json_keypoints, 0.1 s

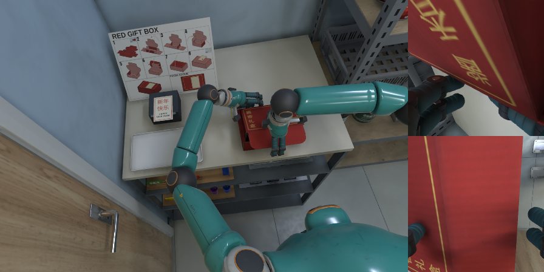R 455 80 118, 12 0 -99, -99 -2 -12, 105, tips 0 -62 146, 12 61 147, -12 60 147. L 634 105 63, 20 -74 -64, 24 67 -70, 22, tips 0 21 146, 12 -19 147, -12 -19 146. Base. Camera 42 249 929, 48 7 -87, -8 -99 -12
{"right": {"points": [440.2, 79.5, 236.6, 516.6, 80.7, 125.0, 392.5, 78.7, 110.0], "thumb": [0.0, -61.7, 145.8], "index": [11.5, 60.6, 147.0], "middle": [-11.5, 60.3, 146.5]}, "left": {"points": [610.8, 193.6, 140.3, 639.4, 119.0, 48.3, 629.2, 90.5, 77.9], "thumb": [0.0, 20.6, 145.7], "index": [11.5, -18.8, 146.7], "middle": [-11.5, -19.0, 146.3]}, "base": [0.0, 0.0, 0.000]}

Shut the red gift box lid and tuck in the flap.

{"right": {"points": [453.1, 79.4, 238.1, 524.6, 80.9, 123.2, 399.8, 78.9, 113.7], "thumb": [0.0, -61.5, 146.2], "index": [11.5, 60.9, 147.0], "middle": [-11.5, 61.3, 146.4]}, "left": {"points": [610.7, 193.4, 139.9, 639.4, 119.1, 47.6, 629.0, 90.1, 77.7], "thumb": [0.0, 21.0, 144.9], "index": [11.5, -19.8, 146.6], "middle": [-11.5, -19.5, 146.4]}, "base": [0.0, -0.1, 0.000]}
